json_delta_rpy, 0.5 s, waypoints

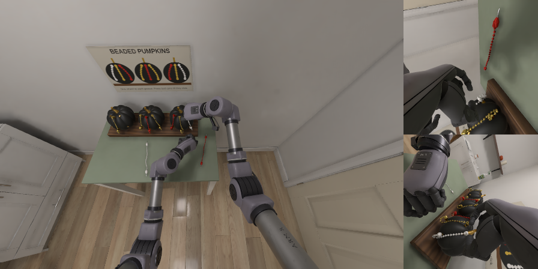R 656 54 1028, 51 11 -85, -9 99 7, 11, tips 16 29 109, 22 65 109, 5 43 74, -11 40 66, -27 38 59. L 588 82 929, 89 19 -41, -17 98 7, 11, tips 15 -28 108, 23 -65 110, 5 -44 74, -11 -40 66, -27 -38 60. Base. Head 0 60. Camera 227 0 1592, 50 0 -87, 0 -100 0

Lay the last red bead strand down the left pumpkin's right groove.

{"right": {"position": {"x": 13.9, "y": -30.9, "z": -59.0}, "rotation": {"roll": 1.7, "pitch": -4.2, "yaw": -8.4}, "thumb": {"thumb_x": 0.1, "thumb_y": -0.1, "thumb_z": 0.0}, "index": {"index_x": 0.5, "index_y": 0.4, "index_z": 0.4}, "middle": {"middle_x": 0.0, "middle_y": 0.1, "middle_z": 0.3}, "ring": {"ring_x": -0.2, "ring_y": 0.0, "ring_z": 0.1}, "little": {"little_x": -0.3, "little_y": -0.1, "little_z": 0.1}}, "left": {"position": {"x": -10.0, "y": -28.1, "z": -53.3}, "rotation": {"roll": -7.2, "pitch": 30.0, "yaw": -4.0}, "thumb": {"thumb_x": 0.7, "thumb_y": 0.5, "thumb_z": -0.1}, "index": {"index_x": 0.3, "index_y": -0.2, "index_z": 0.5}, "middle": {"middle_x": 0.0, "middle_y": -0.3, "middle_z": -0.6}, "ring": {"ring_x": -0.1, "ring_y": 0.1, "ring_z": 0.0}, "little": {"little_x": 0.4, "little_y": 0.0, "little_z": -0.7}}, "base": {"forward": -0.4, "left": 0.2, "turn_left": 0.0}}
